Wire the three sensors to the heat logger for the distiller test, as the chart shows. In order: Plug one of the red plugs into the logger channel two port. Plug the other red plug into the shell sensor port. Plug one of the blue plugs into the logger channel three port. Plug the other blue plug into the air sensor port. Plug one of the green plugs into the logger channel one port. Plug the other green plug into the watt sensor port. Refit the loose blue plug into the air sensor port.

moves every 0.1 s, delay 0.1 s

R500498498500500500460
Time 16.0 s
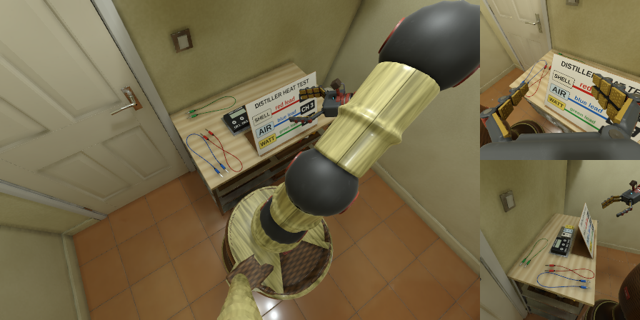C564 R561658387423551538544500590132e567546309

R493502500502497499460
R482506502506494497460
R474509504509489496500
R472507506511486494500
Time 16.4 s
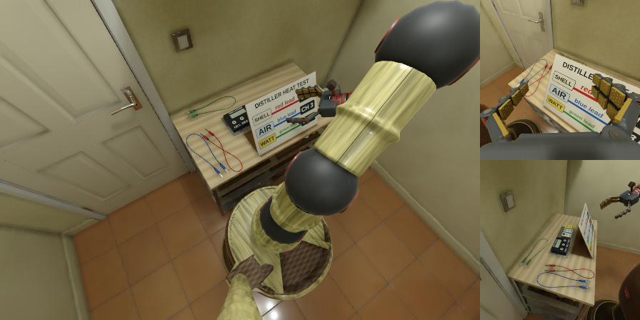C564 R556660388422551536539494592130e566547310

R472503507511485494460
R472500507512485493460
R471497507512485494460
R470494507513484494460
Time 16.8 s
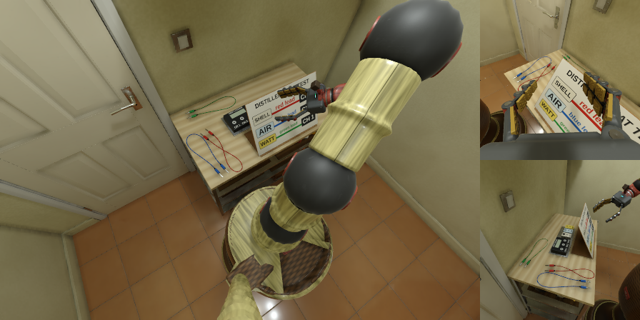C564 R545662391420553527517477596097e562548314

R469493507513484494460
R469493507513485494460
R468494507512485495460
R467495507512485495462
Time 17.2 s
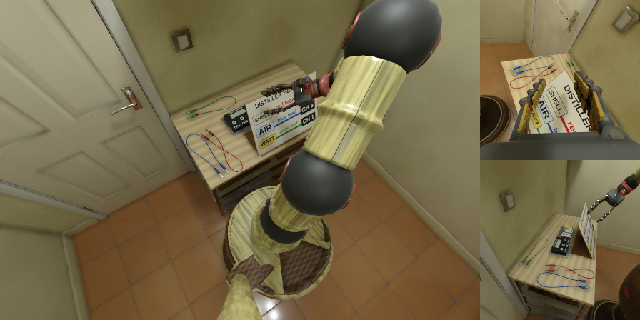C564 R535661394420556520496462592065e556547316

R466496507513484495500
R465497506513484495500
R464500505513484495500
R463502505513485495500
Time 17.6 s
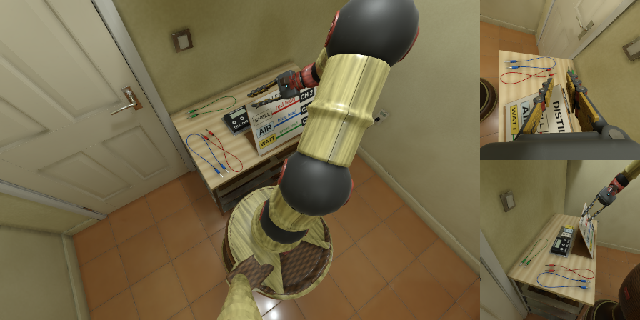C564 R519660398421560511471447580027e550547318

R463505504513485494500
R463507503513485494500
R464511503513485494500
R465514503513485494500
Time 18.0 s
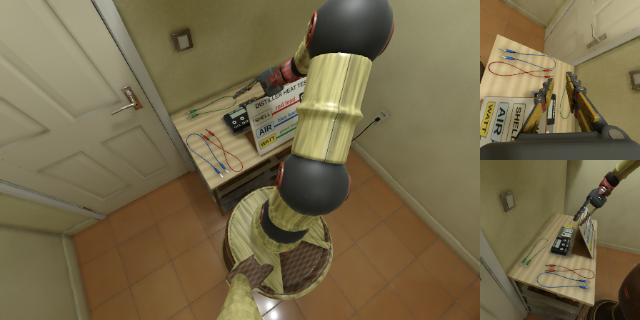C564 R505663401424565505451438561027e544547320

R467518502513485494500
R469520501513485494500
R471522501513485494500
R472524500513485494500
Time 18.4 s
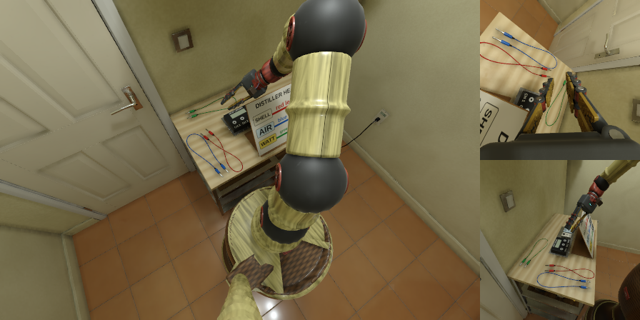C564 R491671402430571501434434537027e537550324

R474526500513485493500
R476526500513485493500
R478527499513485493500
R479527499513485493500
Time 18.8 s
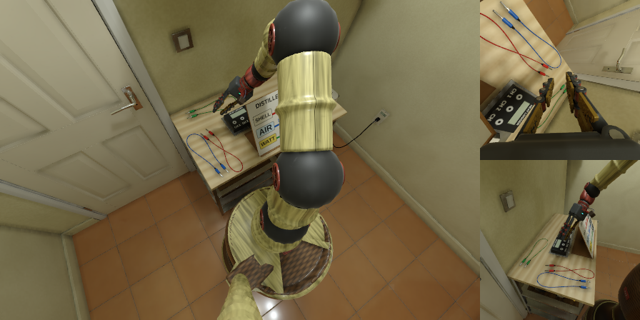C564 R481682403437577500423437510027e531554328

R481528500512485493500
R482528499512484493500
R483529499512484494500
R484529499513484494500
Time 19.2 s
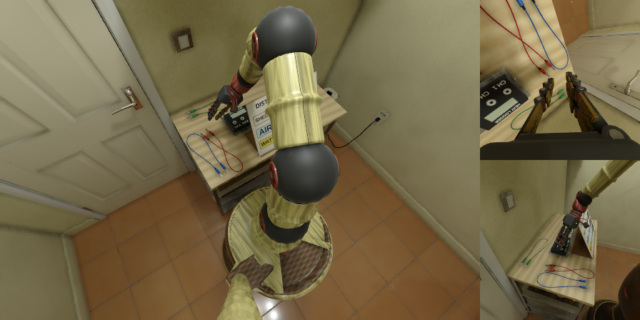C564 R474694403445583500418446483027e525559332

R486529499513485494500
R488529499512485493500
R489528499512484493500
R490528499512484493500
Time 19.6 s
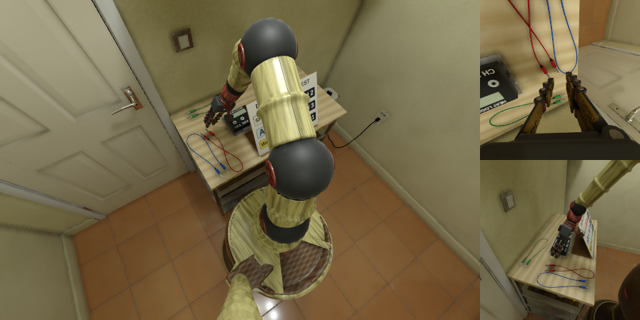C564 R468706404452588503420458457027e518565335

R490528498512484493500
R492527498512485493500
R494525498512486494500
R496524496511488496500
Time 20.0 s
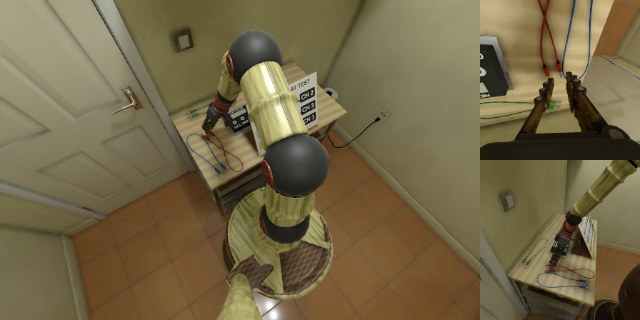C564 R464718403460591507429474435027e513571337

R498518496507492497500
R499508497504497499500
R500500499
hold
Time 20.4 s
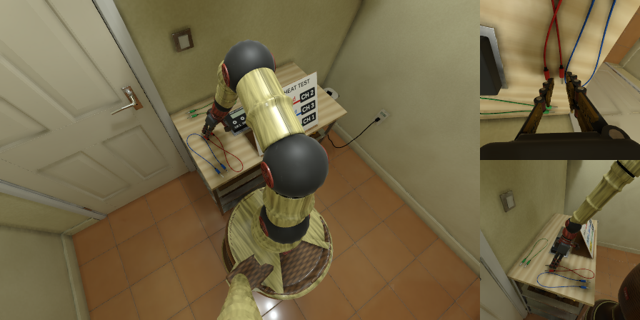C564 R463725403462592512435483426027e510576337

hold
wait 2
R501497499
hold
hold
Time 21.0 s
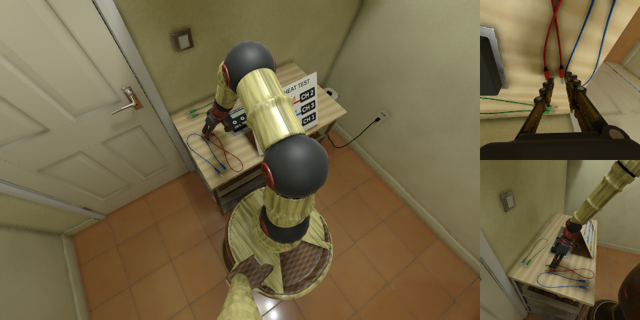C564 R463724403462592512434483427027e510576337

R500498499
hold
hold
R498503498498499501492
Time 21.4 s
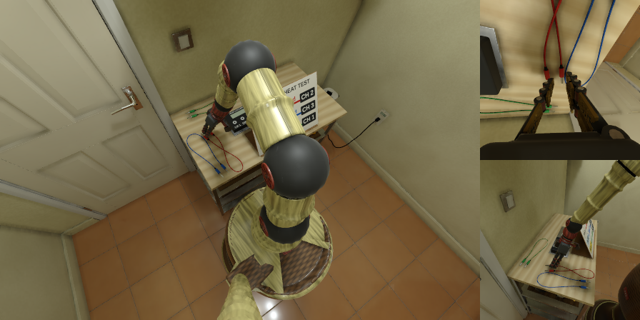C564 R463724403462592512434483427027e510575337

R496508498497499502500
R496513498497499503500
R496515498498500502500
R497516496
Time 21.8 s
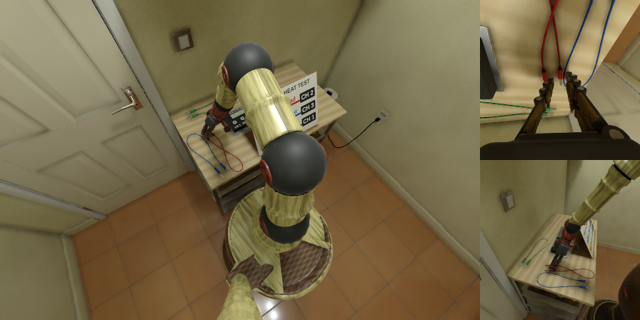C564 R462727402460591509436479426027e510579339

R498516495500500500475
R499514496
R499510498
R500508498
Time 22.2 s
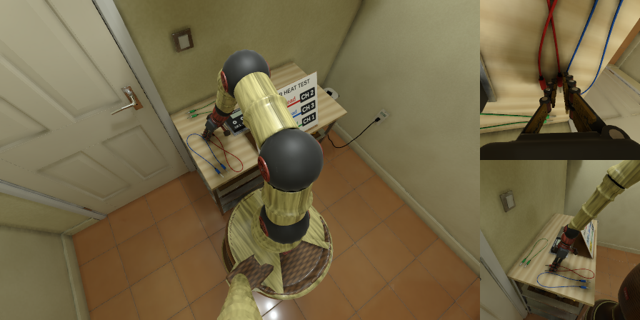C564 R461733401460591508436478427012e509584341

hold
hold
R500508497500500500510
R500508497500500500500
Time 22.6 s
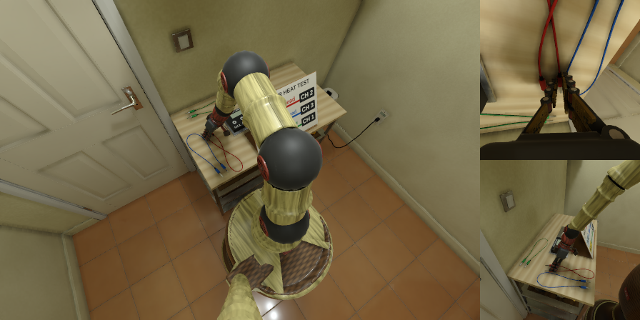C564 R460734403459591508436478426009e508584343

hold
hold
hold
hold
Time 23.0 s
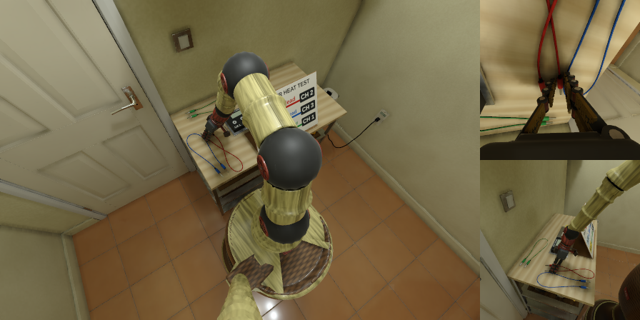C564 R460735402459591508436477427019e508585342

hold
hold
R500502499500500500481
hold
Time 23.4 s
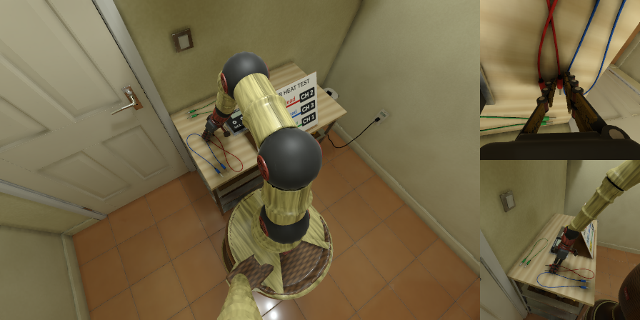C564 R460735402459591508436477427019e508585342

hold
hold
hold
hold
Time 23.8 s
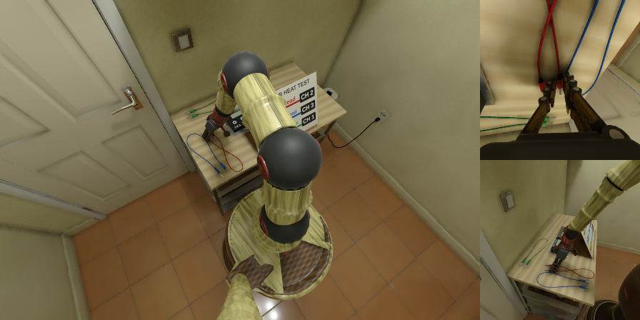C564 R460735402459591507436477427014e508585342

hold
hold
hold
R501502499
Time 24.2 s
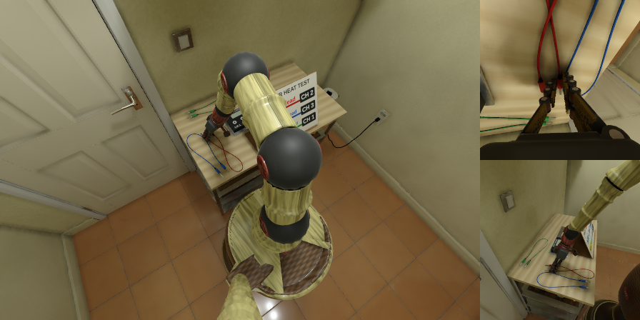C564 R460735402459591507436477427013e508585342

hold
hold
R501489499499498499500
R501477500498495499500
R502470501495490497500
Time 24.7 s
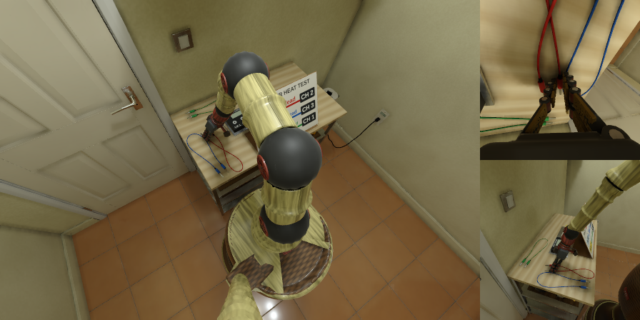C564 R460734401459591506437476426012e509584342

R506473499492486495500
R512475499491484493500
R518476498491484491500
R523475498492485488500
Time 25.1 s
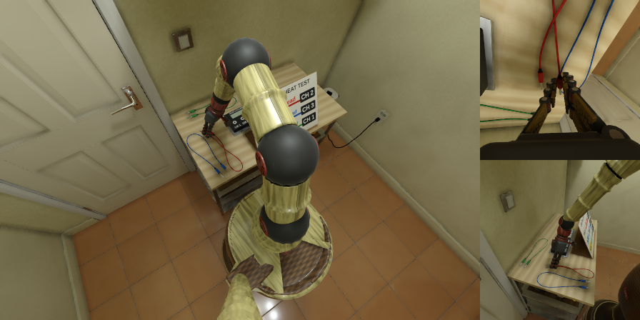C564 R462724401464593492448473419012e509578344

R525475498493485486500
R526476499493486484500
R527478501494487483500
R528480505494488482500
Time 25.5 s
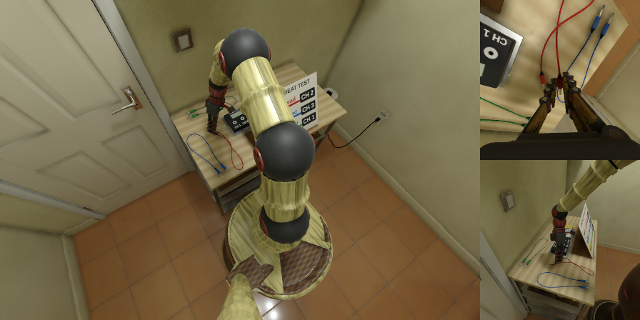C564 R470716400480596479459472413012e508575346

R528481507495489482500
R528482510496489481500
R527484512497490481500
R525485515498490480500
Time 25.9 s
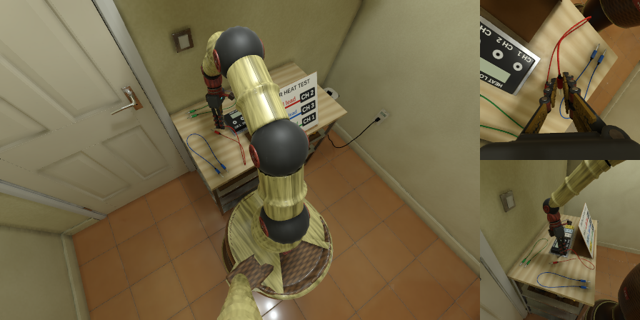C564 R482708403510595470468474409012e505576348

R523486518499491480500
R521488520500491479500
R520489521500492479500
R518490521501492479500
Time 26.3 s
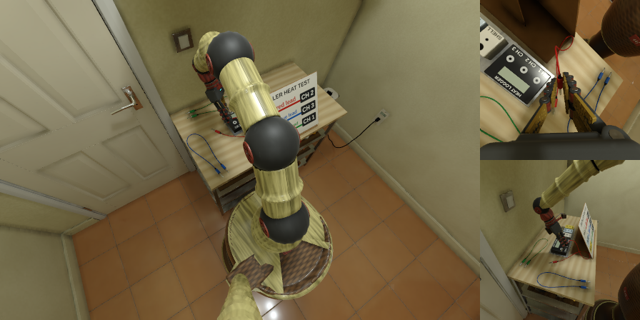C564 R491704409534589470473478406012e499581352

R516491522501492479500
R515493521502492479500
R514494521502493479500
R513495520503493479500
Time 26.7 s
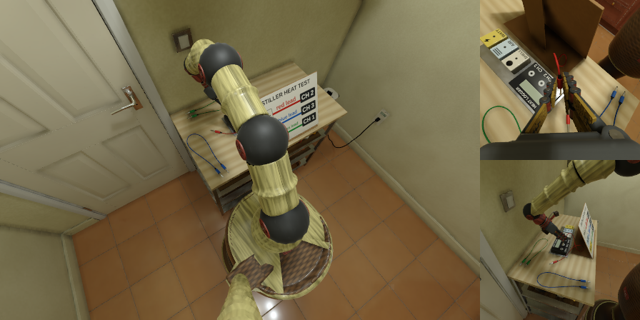C564 R498701418563574475478486403012e493591356

R512497518503494479500
R512499515503494479500
R511501513502495479500
R509507508501496481500
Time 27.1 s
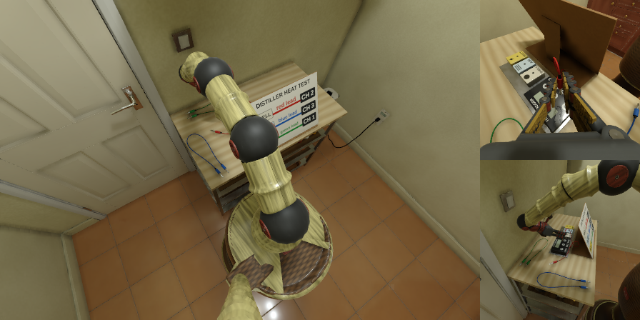C564 R503700426582554483483494402012e487604360

R505512504501497484500
R502509501501498490500
hold
hold
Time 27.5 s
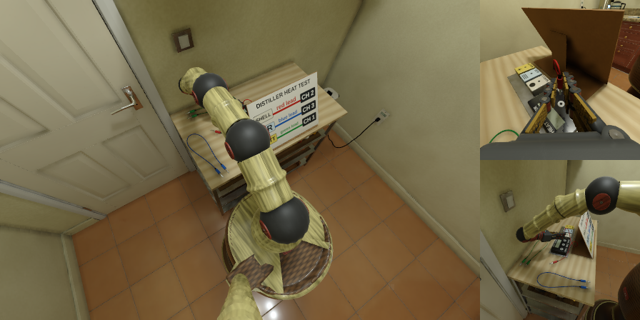C564 R505704428592536486486498401012e483618363

hold
hold
R501499499
R500501499
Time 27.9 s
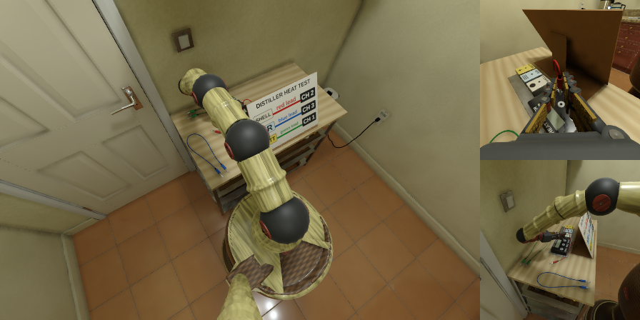C564 R505704429593535487486498401012e483618363

R498510498
R496520498500500499500
R497524498
R499522499
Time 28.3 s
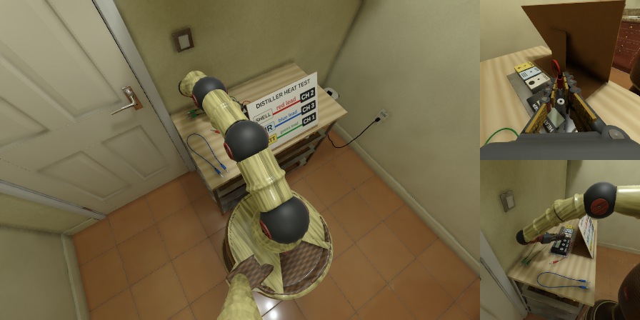C564 R504708428593535486486498401012e482622364

R503515499
R506509498
R506505498
R504504498500500501500
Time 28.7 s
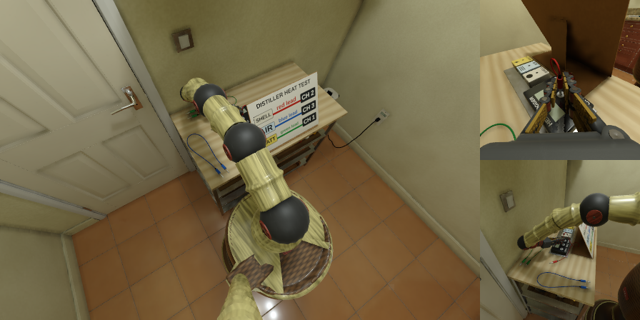C564 R505716428593534486486498401012e482628364

R502503499501500507500
R500501499502500514500
R500497499502500519500
R500496498503500520500
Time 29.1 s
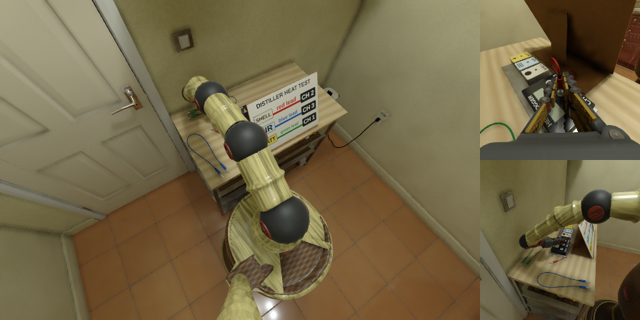C564 R506718428590541487486498401012e484624364

R500495498503501520500
R499495499502501519500
R499495499502501519500
R500496499502500519500
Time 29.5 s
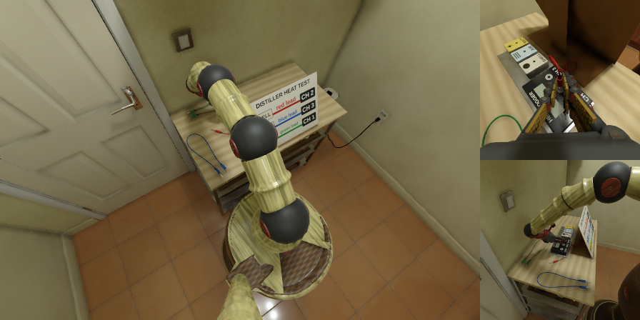C564 R506717428578561489487499401012e489607362

R501496499502500520500
R501496499502500520500
R502496498502501519500
R502498498502501518500
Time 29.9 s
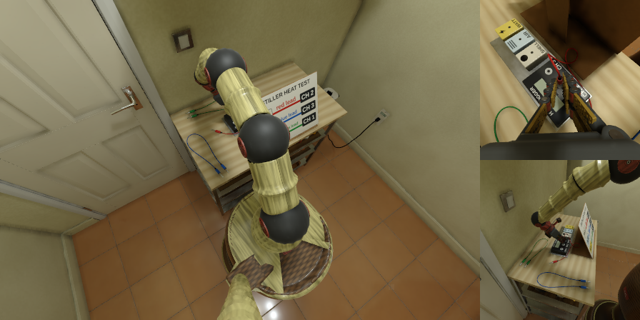C564 R506716428558581491487499401012e498593359

R501504498501500512500
R500510499
R499515498
R500515498
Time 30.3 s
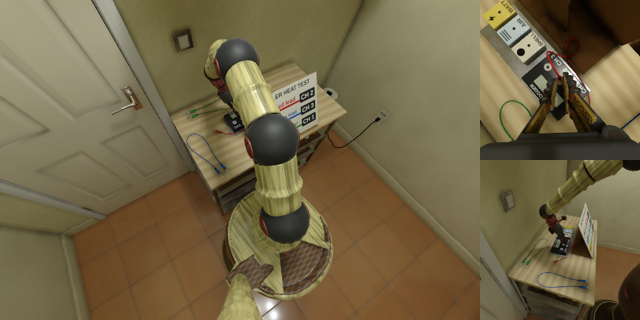C564 R506716429543590493487498401012e503588358

R502513498
R502512498
R502511498
R502513498
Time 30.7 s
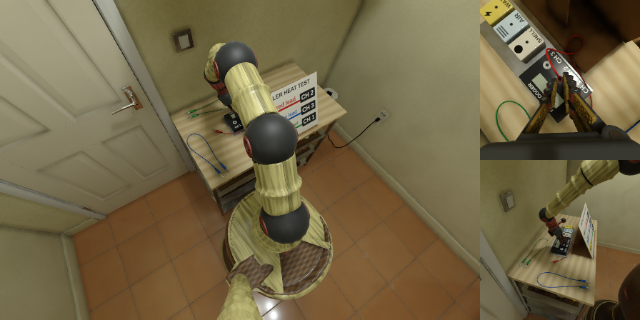C564 R506720429544590494487499401012e503590359

hold
R502512498
hold
hold
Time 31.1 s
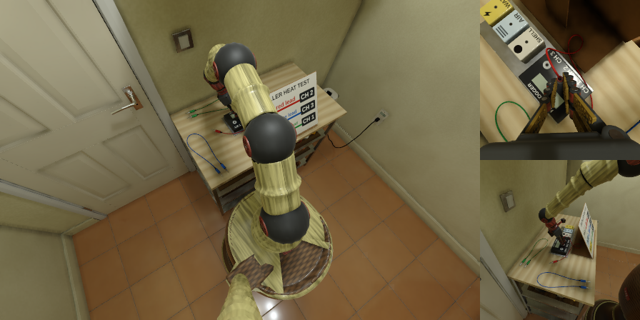C564 R506721430544589493487499401012e502591361

R502505498
R503498498
R503497498
hold
